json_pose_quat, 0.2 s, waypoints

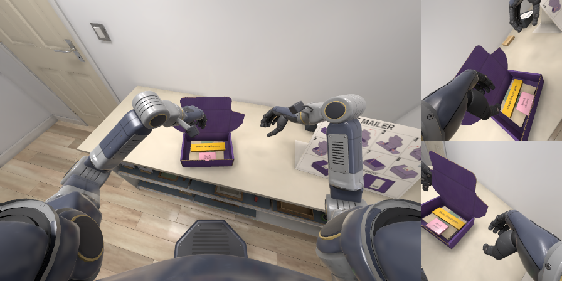R 472 -224 224, -7 33 -94, 98 20 0, 36, tips 15 21 124, 21 73 126, 4 72 125, -12 73 122, -27 75 109. L 463 52 227, 9 -5 -99, -79 60 -10, 38, tips 15 -20 124, 21 -74 126, 4 -74 126, -12 -75 122, -28 -77 109. Base. Head 0 54. Camera 107 0 651, 59 0 -81, 0 -100 0
{"right": {"position": [0.472, -0.224, 0.224], "rotation": [0.133, -0.623, -0.763, -0.109], "gripper": 0.036, "thumb": [0.015, 0.021, 0.124], "index": [0.021, 0.073, 0.126], "middle": [0.004, 0.072, 0.125], "ring": [-0.012, 0.073, 0.122], "little": [-0.027, 0.075, 0.109]}, "left": {"position": [0.463, 0.052, 0.227], "rotation": [0.032, -0.445, 0.894, -0.041], "gripper": 0.038, "thumb": [0.015, -0.020, 0.124], "index": [0.021, -0.074, 0.126], "middle": [0.004, -0.074, 0.126], "ring": [-0.012, -0.075, 0.122], "little": [-0.028, -0.077, 0.109]}, "base": [0.000, 0.000, 0.000], "head": [0.000, 0.941]}

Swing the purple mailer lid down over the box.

{"right": {"position": [0.472, -0.225, 0.224]}, "left": {"position": [0.467, 0.058, 0.244], "rotation": [0.037, -0.513, 0.856, -0.044], "gripper": 0.040, "thumb": [0.015, -0.019, 0.124], "ring": [-0.012, -0.075, 0.121]}, "head": [0.001, 0.939]}
